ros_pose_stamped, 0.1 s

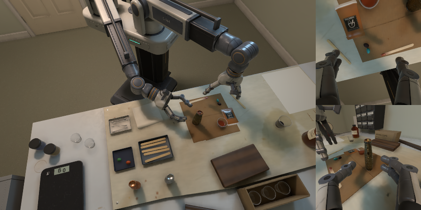R 386 561 68, -9 97 -22, 100 9 0, 57, tips 0 -38 145, 12 37 146, -12 37 146. L 220 662 72, 0 -1 -100, 42 -91 1, 126, tips 0 75 146, 12 -74 147, -12 -73 147. Camera 733 647 728, -41 -28 -87, -52 85 -3
right_pose: {position: {x: 0.3865, y: 0.5612, z: 0.0681}, orientation: {x: -0.527, y: -0.576, z: -0.422, w: 0.460}}
right_gripper: {position: 0.0572}
right_thumb: {thumb_x: 0.0000, thumb_y: -0.0376, thumb_z: 0.1451}
right_index: {index_x: 0.0115, index_y: 0.0365, index_z: 0.1464}
right_middle: {middle_x: -0.0115, middle_y: 0.0369, middle_z: 0.1465}
left_pose: {position: {x: 0.2202, y: 0.6621, z: 0.0716}, orientation: {x: 0.976, y: 0.217, z: 0.001, w: 0.005}}
left_gripper: {position: 0.1261}
left_thumb: {thumb_x: 0.0000, thumb_y: 0.0746, thumb_z: 0.1457}
left_index: {index_x: 0.0115, index_y: -0.0738, index_z: 0.1466}
left_middle: {middle_x: -0.0115, middle_y: -0.0731, middle_z: 0.1466}

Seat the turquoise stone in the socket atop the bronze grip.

right_pose: {position: {x: 0.3863, y: 0.5642, z: 0.0672}, orientation: {x: -0.527, y: -0.576, z: -0.422, w: 0.460}}
right_gripper: {position: 0.0494}
right_thumb: {thumb_x: 0.0000, thumb_y: -0.0331, thumb_z: 0.1451}
right_index: {index_x: 0.0115, index_y: 0.0320, index_z: 0.1464}
right_middle: {middle_x: -0.0115, middle_y: 0.0324, middle_z: 0.1465}
left_pose: {position: {x: 0.2204, y: 0.6626, z: 0.0714}, orientation: {x: 0.976, y: 0.217, z: 0.001, w: 0.005}}
left_gripper: {position: 0.1191}
left_thumb: {thumb_x: 0.0000, thumb_y: 0.0665, thumb_z: 0.1458}
left_index: {index_x: 0.0115, index_y: -0.0657, index_z: 0.1466}
left_middle: {middle_x: -0.0115, middle_y: -0.0651, middle_z: 0.1466}
